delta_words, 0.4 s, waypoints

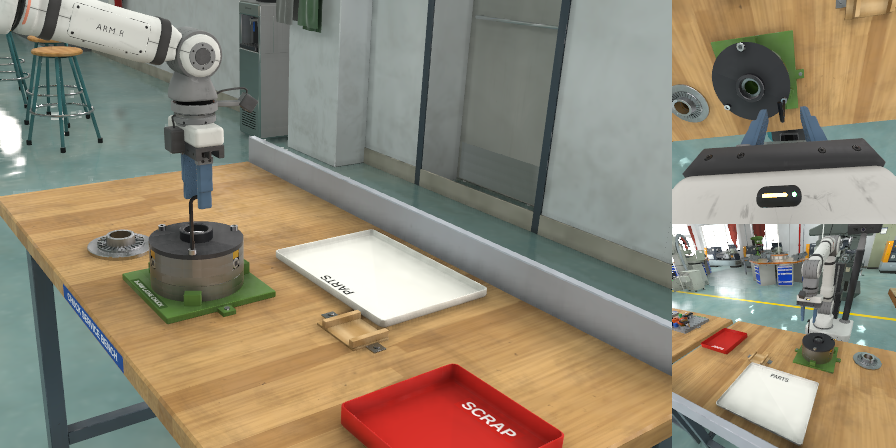R -205 386 1146, 0 100 0, 54 0 -84, 46. Camera 580, 1 35 94, 100 -4 0

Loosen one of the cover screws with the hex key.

R down 10 tipaway 0 close 39
